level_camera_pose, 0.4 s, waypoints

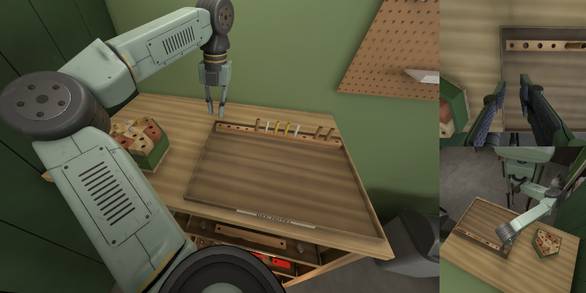R -12 300 480, 0 100 -1, 98 0 -22, 24. Base. Head 2 45. Camera 450, 0 70 71, 100 0 0
R497575370500600499598500478024 B500500500 E500500

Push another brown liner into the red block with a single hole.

R530582376501600499598499478024
